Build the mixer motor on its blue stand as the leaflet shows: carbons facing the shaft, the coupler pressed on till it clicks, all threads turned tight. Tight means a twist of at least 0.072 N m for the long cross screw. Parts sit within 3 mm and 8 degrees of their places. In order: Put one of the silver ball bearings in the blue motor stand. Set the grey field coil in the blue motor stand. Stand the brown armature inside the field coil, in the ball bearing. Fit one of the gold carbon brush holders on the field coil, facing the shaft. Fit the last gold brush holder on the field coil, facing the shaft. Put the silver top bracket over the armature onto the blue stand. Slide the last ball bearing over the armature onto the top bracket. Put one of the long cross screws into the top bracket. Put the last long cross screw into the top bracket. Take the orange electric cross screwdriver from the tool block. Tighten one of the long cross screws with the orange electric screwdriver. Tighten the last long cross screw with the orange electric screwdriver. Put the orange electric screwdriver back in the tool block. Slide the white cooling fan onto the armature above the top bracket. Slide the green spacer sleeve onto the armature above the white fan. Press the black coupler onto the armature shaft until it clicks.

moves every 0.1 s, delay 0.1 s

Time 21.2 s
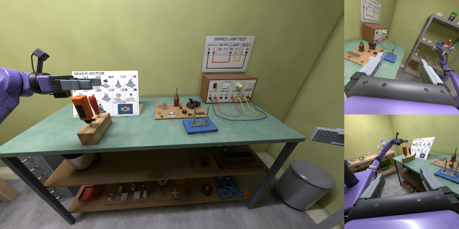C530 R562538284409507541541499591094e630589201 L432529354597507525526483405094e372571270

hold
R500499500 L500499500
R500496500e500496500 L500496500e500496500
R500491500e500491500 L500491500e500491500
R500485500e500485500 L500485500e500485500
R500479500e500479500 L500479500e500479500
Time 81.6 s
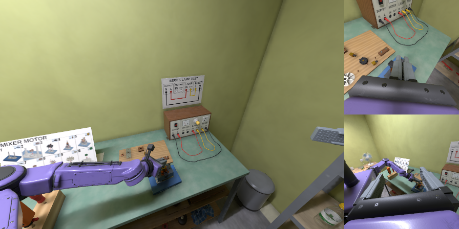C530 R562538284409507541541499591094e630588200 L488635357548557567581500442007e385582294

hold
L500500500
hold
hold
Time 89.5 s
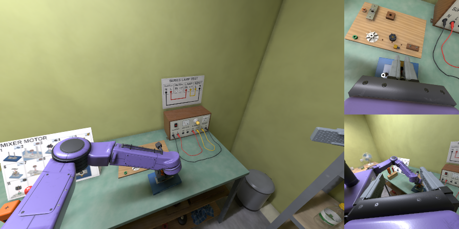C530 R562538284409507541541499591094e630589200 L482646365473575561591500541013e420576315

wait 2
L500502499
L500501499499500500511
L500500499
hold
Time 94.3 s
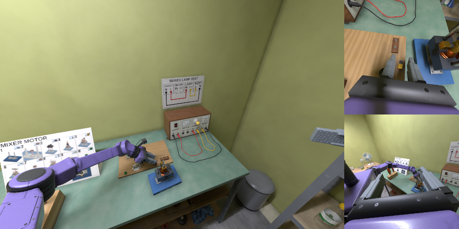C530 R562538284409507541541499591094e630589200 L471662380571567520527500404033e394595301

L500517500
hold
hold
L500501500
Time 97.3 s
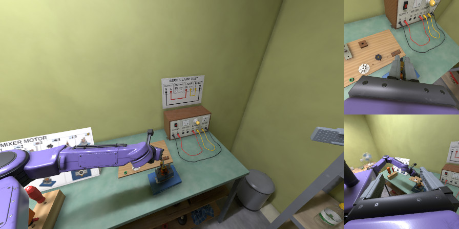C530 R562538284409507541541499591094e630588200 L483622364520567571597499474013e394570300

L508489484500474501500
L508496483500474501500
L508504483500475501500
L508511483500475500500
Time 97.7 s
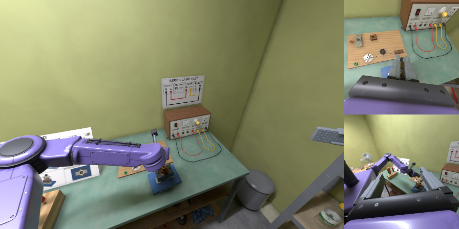C530 R562538284409507541541499591094e630588200 L485618358499567574600500502013e406563307

L509521482499475500500
L509530482499475500500
L508543484499479501500
L506550487500483501500
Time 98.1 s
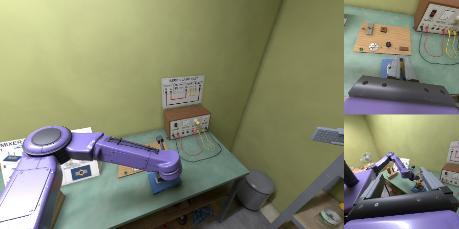C530 R562538284409507541541499591094e630588200 L488625353479567571596500529013e422562313

L504548491500489500500
L501539495
L500525498
hold
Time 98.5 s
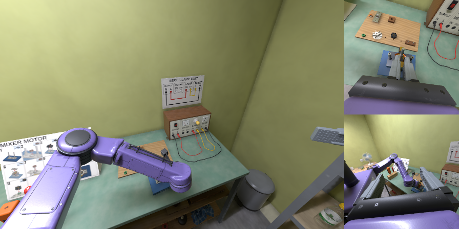C530 R562538284409507541541499591094e630588200 L489639350470567567591500541013e429568316

L500505499500500500500
hold
hold
hold
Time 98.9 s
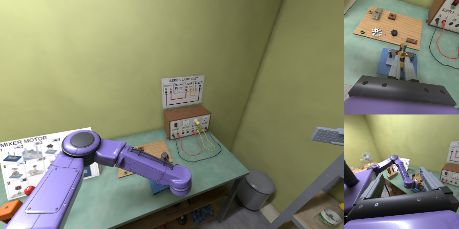C530 R562538284409507541541499591094e630588200 L489642350470567567591500541013e430569316

L500501500
L500503501
L500505501
L500506501
L500507500
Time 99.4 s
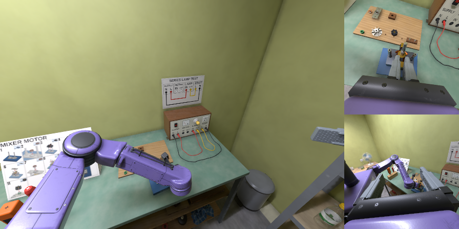C530 R562538284409507541541499591094e630588200 L489643350470567567591500541013e430570316

L500508500
L500508500
L500508500
L500506500
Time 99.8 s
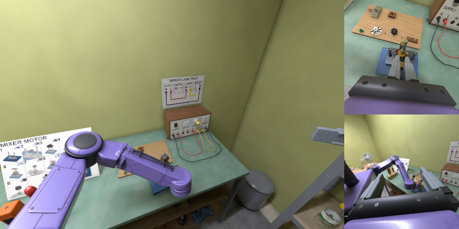C530 R562538284409507541541499591094e630588200 L489645350470567567591500541013e431571317

hold
hold
L500501501500500500500
hold
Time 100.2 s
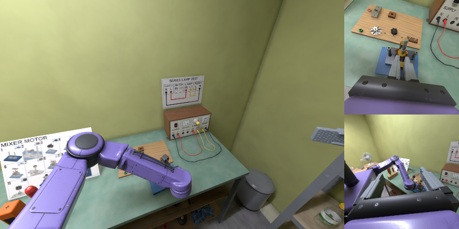C530 R562538284409507541541499591094e630589201 L489645351469567568591500541013e431571317

hold
hold
hold
hold
L500500500
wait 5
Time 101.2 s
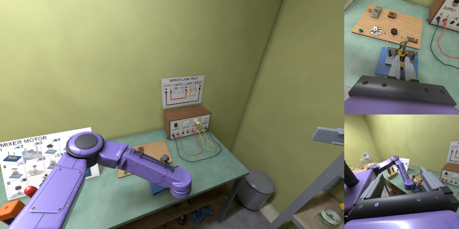C530 R562538284409507541541499591094e630588200 L489645350469567568591500541013e431571317

hold
hold
L500500500500500500511
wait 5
L500488500499500500500
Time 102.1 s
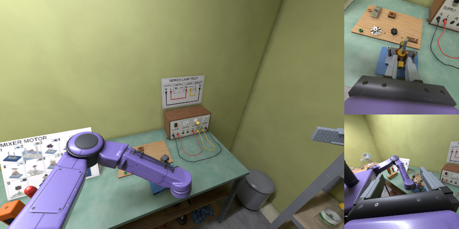C530 R562538284409507541541499591094e630588200 L489645350469567568591500541024e431571317

L500475500
L500457500
L499447500500500500500
L494442504501500500500
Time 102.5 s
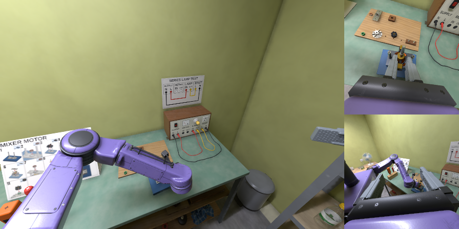C530 R562538284409507541541499591094e630588200 L489634350470567568591500541024e429565315

L487448509
L473470520502500501500
L461495530502501501500
L452514537502501501500
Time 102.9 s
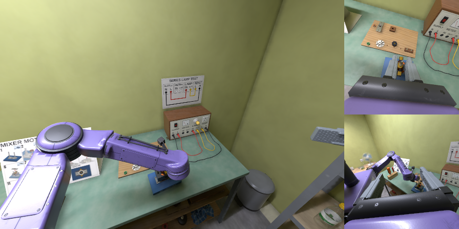C530 R562538284409507541541499591094e630588201 L483622355470566569591500540024e420560312

L448524540502501501504
L447526540503501501500
L447527539503501501503
L447528539503501501500
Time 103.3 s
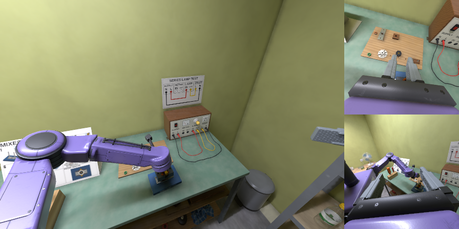C530 R562538284409507541541499591094e630588200 L466630368470564571592500540031e407566308

L447528539502501501503
L447528539502501501500
L447528539502501501503
L447528540503501501500
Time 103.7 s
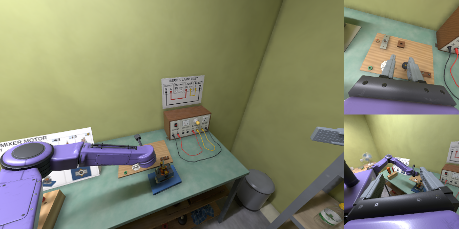C530 R562538284409507541541499591094e630588200 L450639381470562572592500539037e398573304

L447528540503502501500
L447528539503502501500
L447527539503502501505
L447527539503501501500
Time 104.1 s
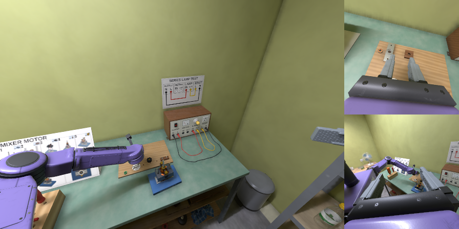C530 R562538284409507541541499591094e630588200 L433648393470560574593500537042e393578301

L450527537503501501506
L461527529
L475525519
L488518510
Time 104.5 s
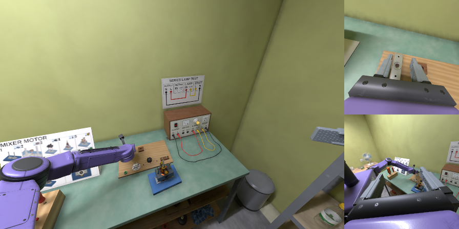C530 R562538284409507541541499591094e630588200 L419657403470558576593500537048e394583302

hold
hold
hold
hold
L500508500500500500491
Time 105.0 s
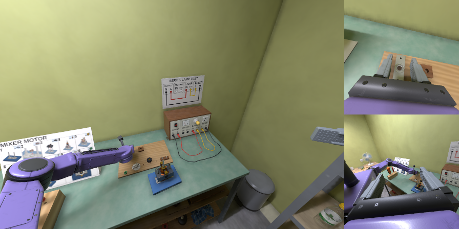C530 R562538284409507541541499591094e630588200 L418659404470557576593500536048e394585302

L500514500
L500519500500501500500
L500518500
L500515499
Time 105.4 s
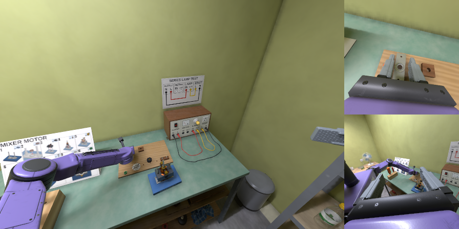C530 R562538284409507541541499591094e630588200 L418663405470557576593500536039e396587303

L500512499
hold
L500504500
hold
